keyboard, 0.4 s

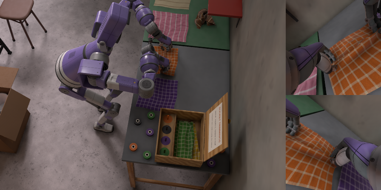R 125 1768 1210, 0 100 0, 99 0 -14, 0, tips 16 42 123, 21 56 125, 5 55 124, -13 52 122. L 145 1788 1385, -2 100 0, -99 -2 14, 14, tips 15 -36 123, 21 -66 125, 4 -63 124, -13 -61 122. Base. Camera 2583, -1 87 49, 100 1 0

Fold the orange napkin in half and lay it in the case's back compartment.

L> z6 thumb 0 4 2 index 0 -3 1 middle 0 -3 1 ring 0 -2 0
